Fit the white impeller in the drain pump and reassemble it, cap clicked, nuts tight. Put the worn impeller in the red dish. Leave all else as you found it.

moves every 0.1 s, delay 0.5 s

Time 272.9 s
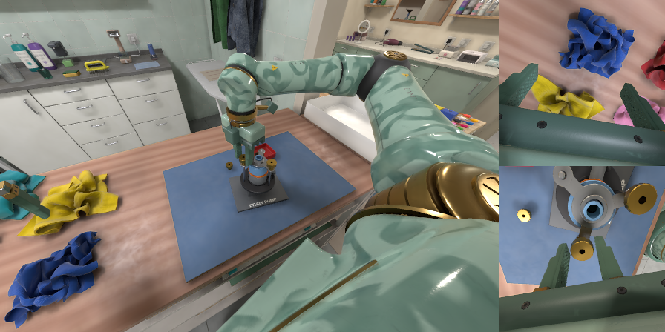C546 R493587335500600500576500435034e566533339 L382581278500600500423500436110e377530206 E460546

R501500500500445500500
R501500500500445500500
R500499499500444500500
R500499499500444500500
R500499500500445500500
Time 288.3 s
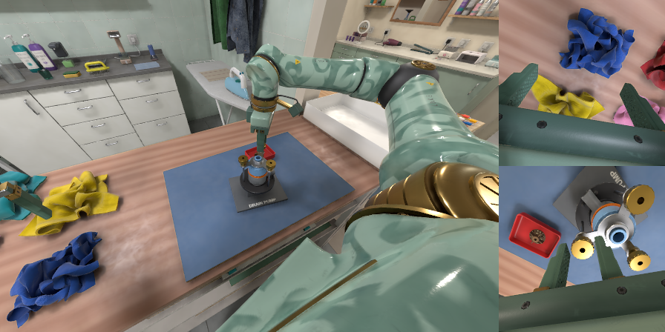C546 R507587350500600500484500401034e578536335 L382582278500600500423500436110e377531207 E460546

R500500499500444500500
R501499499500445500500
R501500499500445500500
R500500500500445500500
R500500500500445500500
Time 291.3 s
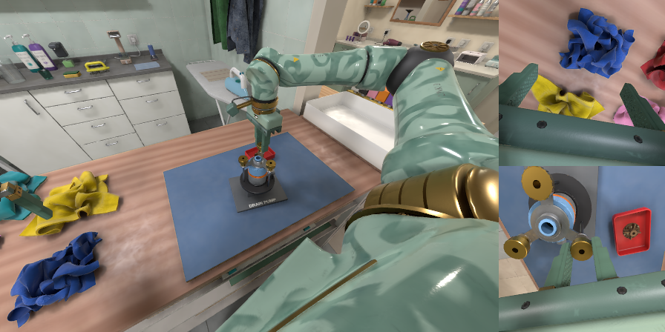C546 R507588350500600500461500592026e578528334 L382583278500600500423500436110e377531207 E460546

R500500500500556500500
R500500500500556500500
R500500500501555500500
R500500500501555500500e500502501
R500500500500555499500
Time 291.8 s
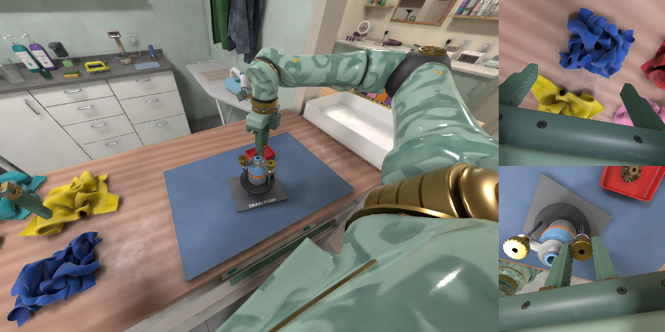C546 R507588350500600500560500580026e578530334 L382583278500600500423500436110e377531207 E460546

R501500500500555499500
R501500500501556499500
R501500500500556499500e499500501
R501500500500556499500
R501500500500555499500
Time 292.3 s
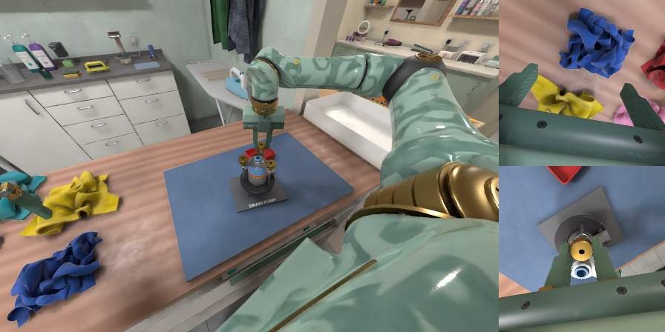C546 R507588350499600500599500488026e578532334 L382583278500600500423500436110e377531207 E460546

R501500500500555499500
R501500500500555499500
R501500500500552500510
R501499500500532500508
R500498499500507499500
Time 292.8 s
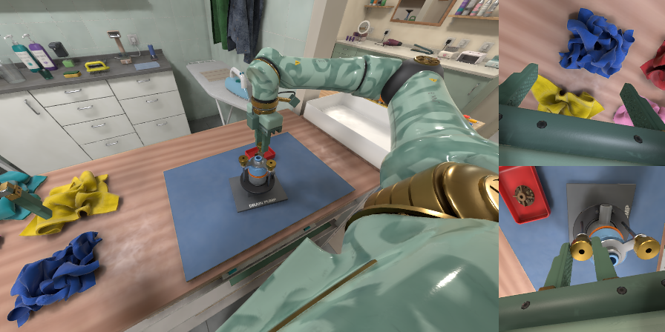C546 R507588350499600500540500408026e579534335 L382582278500600500423500436110e377531207 E460546

R500499499500478499500
R500500499500456500500e499494500
R500500500500447500500
R500499500500445500500
R501499499499444500500
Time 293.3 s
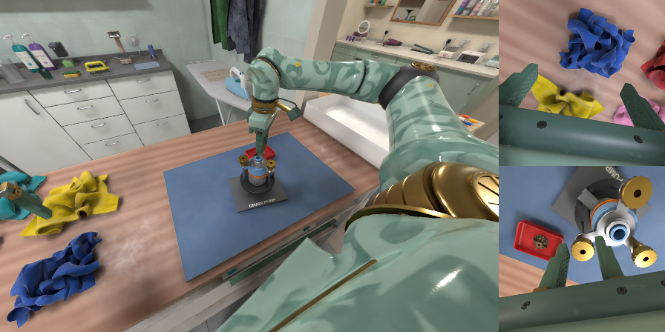C546 R507588350499600500462500407034e579536335 L382582278500600500423500436110e377531207 E460546

R501500499500444500500
R500500500500445500500
R500499500500445500500e500494500
R500499500500445500500
R500500499500444500500
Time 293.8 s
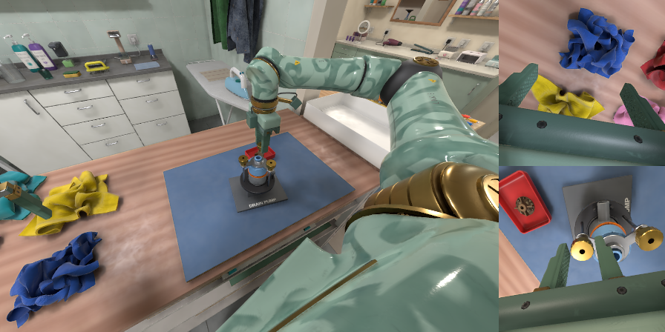C546 R507587350500600500544500410034e578534335 L382582278500600500423500436110e377530207 E460546

R500500499500444500500
R501499500500445500500
R501499500500445500500e500495498
R500500499500445500500
R500500499500444500500
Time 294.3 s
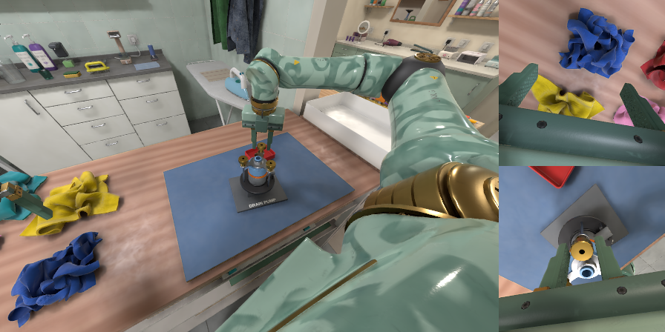C546 R507588350500600500600500493034e578533335 L382583278500600500423500436110e377531207 E460546

R500499500499445500500
R501499500499445500500
R500500499500444500500e499494499
R500500499500445500500
R500499500500445500500
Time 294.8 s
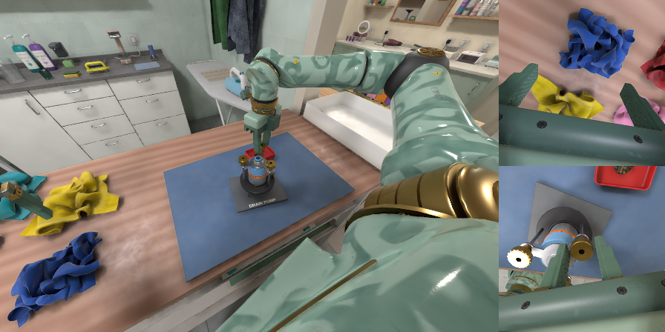C546 R507588350500600500557500582034e578530334 L382583278500600500423500436110e377531207 E460546

R500499500499444500500
R501500500499445500500
R501500500500445500500
R500499499500449501500e499495499
R500499499500467500500
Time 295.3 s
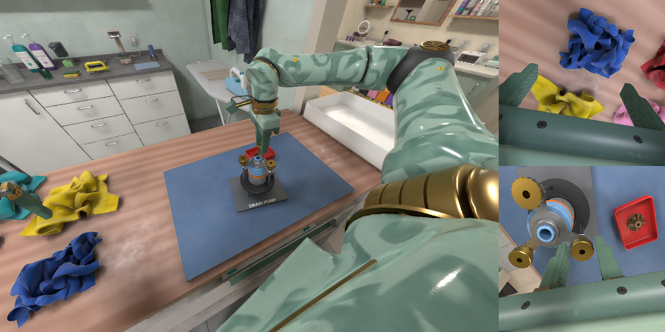C546 R507588350500600500458500591034e578528334 L382582278500600500423500436110e377531207 E460546

hold
hold
hold
R500500500500500500466
R500501500500504500500
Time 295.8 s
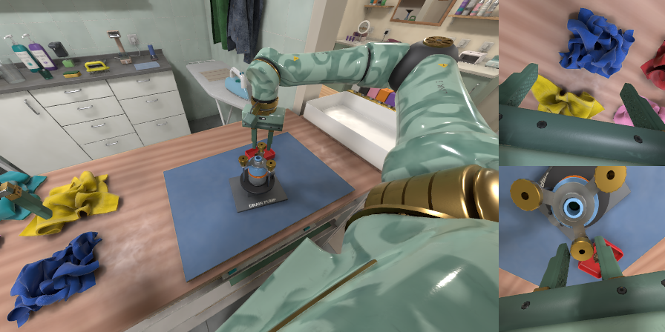C546 R507588350500600500401500517034e578527334 L382583278500600500423500436110e377531207 E460546

R500501499500523500500
R500501499500544500500
R500501499500554500500
R500501499500556500500
R500501500501556500500e501502500
R500500500501556500500
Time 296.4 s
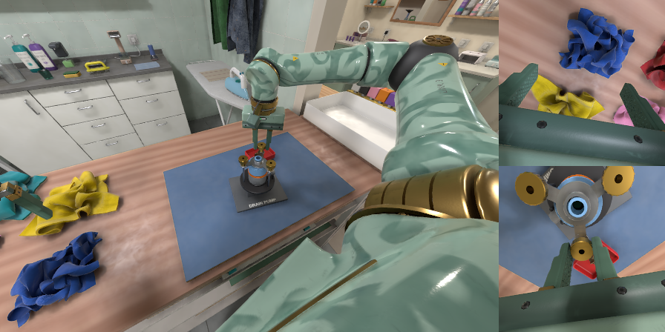C546 R507588350500600500401500514027e578526334 L382583278500600500423500436110e377531207 E460546

R500500500501556500500
R500500500501555500500
R500500500501555500500
R500500500501556500500
R500500500501555499500e500500500
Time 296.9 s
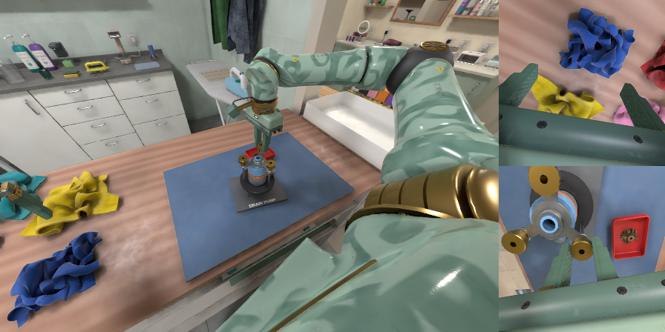C546 R507588350500600500452500588027e578528334 L382583278500600500423500436110e377531207 E460546

R500500500501556499500
R500500500501555499500
R500500500501555499500
R500500500501555499500
R500500500500556499500
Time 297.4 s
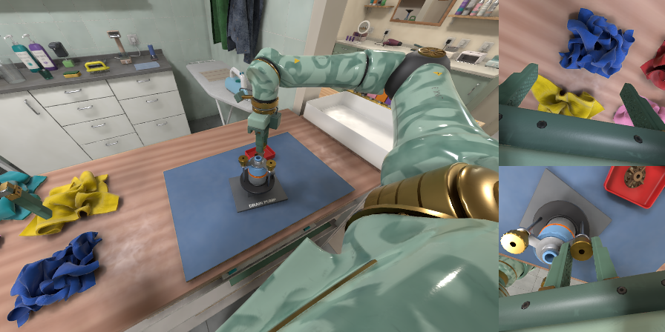C546 R507588350500600499552501585027e578531334 L382582278500600500423500436110e377531207 E460546

R501500500500555499500e499501501
R501500500500556499500
R501500500500555499500
R501500500500555499500
R501500500500555499500
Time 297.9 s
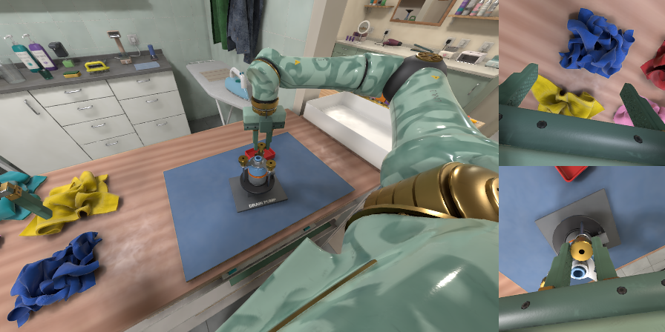C546 R507588350499600500600501498027e579533334 L382583278500600500423500436110e377531207 E460546

R501500500500555499500
R501500500500556499500e498500501
R501500500500552500510
R501499500500532500508
R501499500499508499500
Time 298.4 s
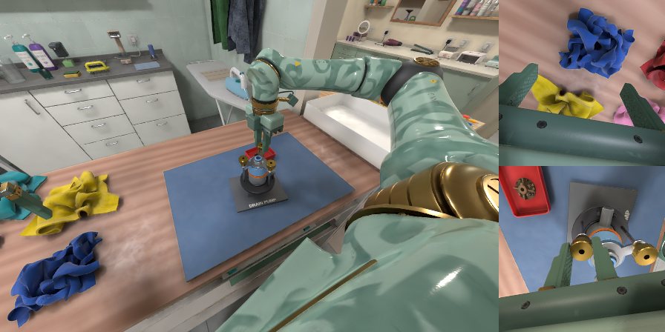C546 R507588350499600500549501413027e579535335 L382583278500600500423500436110e377531207 E460546

R500499499499479499500
R500499499500456500500
R500499499500446500500
R500500500500444500500
R500500500500444500500
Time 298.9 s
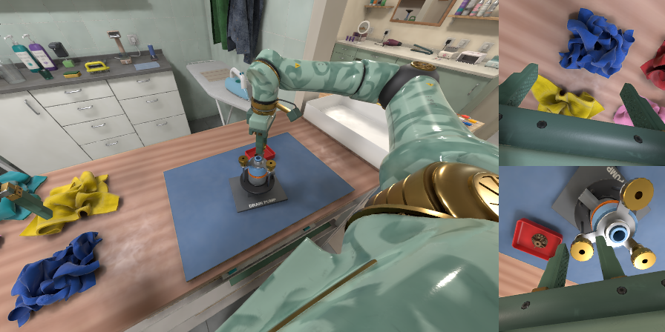C546 R507588350499600500463500407035e579536335 L382583278500600500423500436110e377531207 E460546

R500499499500444500500e500494500
R500499499500445500500
R501499500500445500500
R501500500499444500500
R501500499499444500500
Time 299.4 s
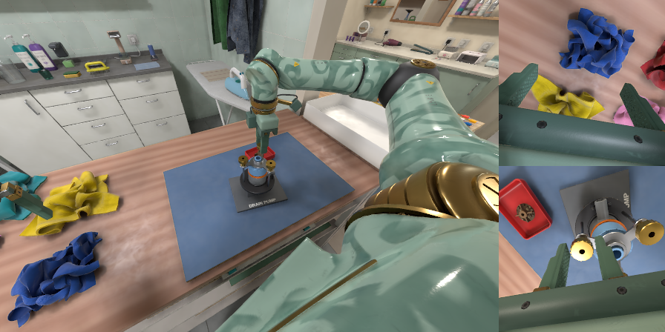C546 R507588350500600500535500406035e578535335 L382583278500600500423500436110e377531207 E460546

R500499500500445500500e500494499 Le500500500
R500499500500445500500
R500500499500445500500
R500500499500445501500
R500499500500444501500
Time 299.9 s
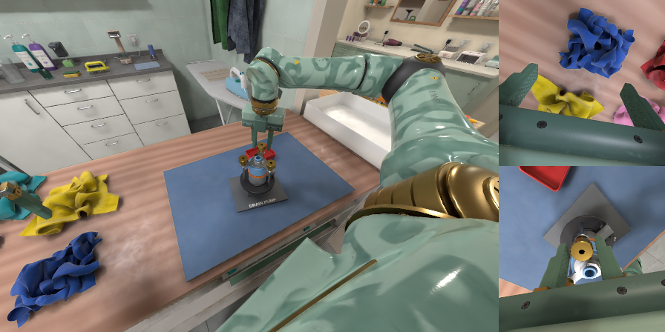C546 R507588350500600500598500483035e578533334 L382582278500600500423500436110e377531207 E460546

R500499500500445500500e499494499
R500500499500445500500
R500500499500444500500
R501499500500445500500
R501499500500445500500
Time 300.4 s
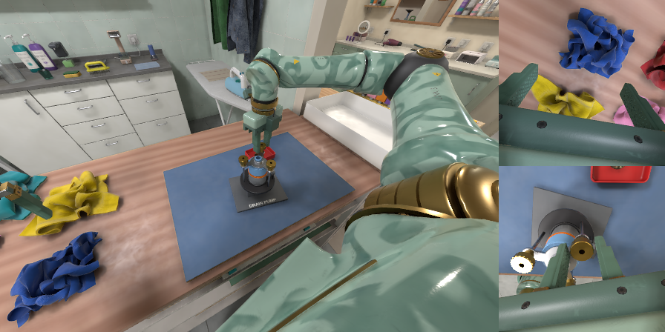C546 R507588350500600500565500576035e578531334 L382583278500600500423500436110e377531207 E460546

R500500500499445500500e500494499
R500500500499449500465
R500500500500468500500
R500501499500491500500
R500501499500521500500
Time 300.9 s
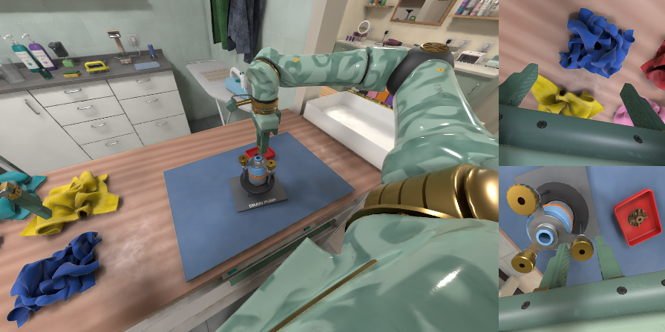C546 R507588350500600500468500595035e578529334 L382582278500600500423500436110e377531207 E460546

R500501499501544500500
R500501499501554500500
R500501500501556500500
R500501500501557500500e501502500
R500500500501557500500
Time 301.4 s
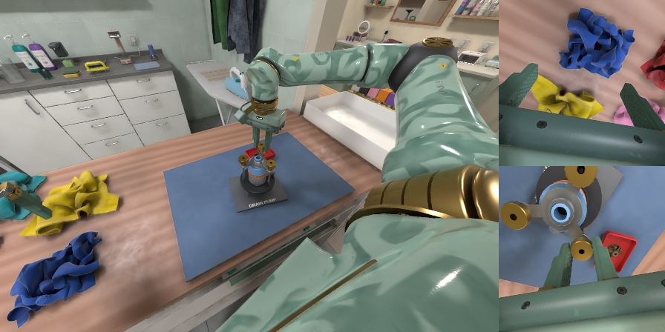C546 R507588350500600500415500553027e578527334 L382582278500600500423500436110e377531207 E460546

R500500500501557499500
R500500500501556499500
R500500500501555500500
R500500500501555500500
R500500500501556499500e499501500
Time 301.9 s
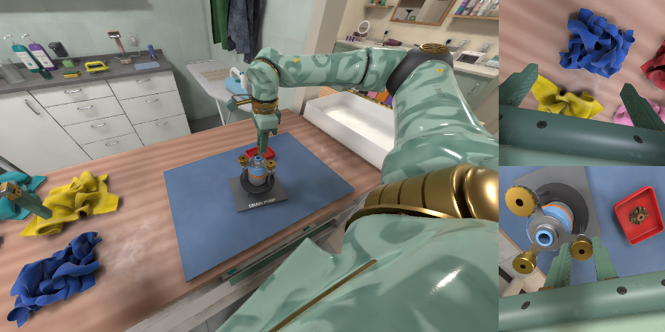C546 R507588350500600500491500600027e578529334 L382582278500600500423500436110e377531207 E460546

R500500500501556499500
R500500500501555499500
R500500500501555499500
R500500500500556499500
R501500500500556499500e498501501
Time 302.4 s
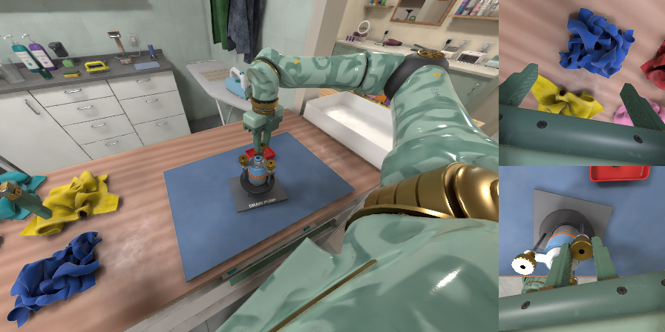C546 R507588350500600499582501557027e578531334 L382582278500600500423500436110e377531207 E460546

R501500500500556499500
R501500500500555499500
R501500500500555499500
R501500500500555499500
R501500500500555499500
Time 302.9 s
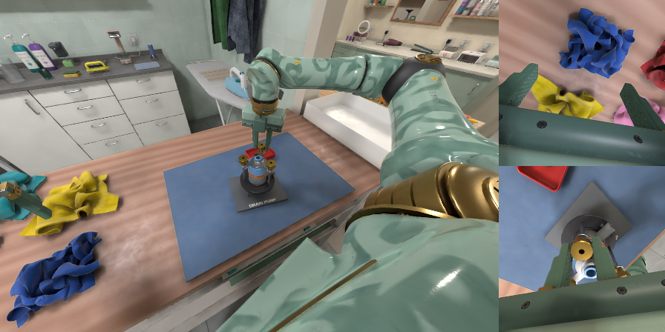C546 R507588350499600500591501458027e579533334 L382582278500600500423500436110e377530207 E460546

R501500500500552499500e498499501
R501500500500532500500
R501500500500511500500
hold
hold
